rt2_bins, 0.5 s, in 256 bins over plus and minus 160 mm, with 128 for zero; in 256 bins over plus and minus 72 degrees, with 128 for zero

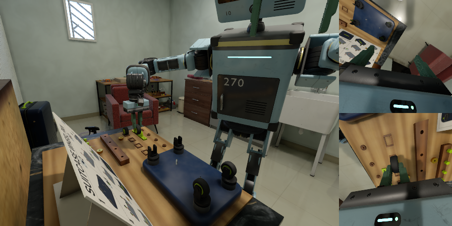R 423 -398 143, 0 0 -100, 95 -31 0, 19. L 485 117 513, 0 0 -100, 0 100 0, 110. Base. Camera 927 124 439, -79 -53 -31, -56 83 3

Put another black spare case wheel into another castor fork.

0 173 223 161 128 128 128 233 128 128 128 128 128 128 0 128 128 128
